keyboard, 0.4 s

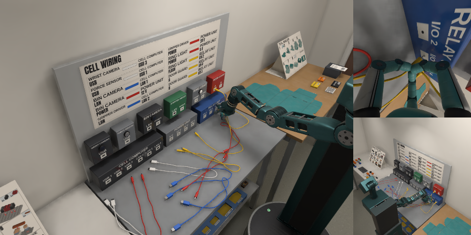R 299 939 1292, -18 72 67, 14 -66 74, 0, tips 0 -10 137, 5 3 133, -9 5 138. Base. Camera 976, 1 61 79, 100 -1 0

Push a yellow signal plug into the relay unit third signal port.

> a6 r1 w6 i1 j1 x1 thumb 0 1 -1 index -1 -1 -1 middle 1 0 -1
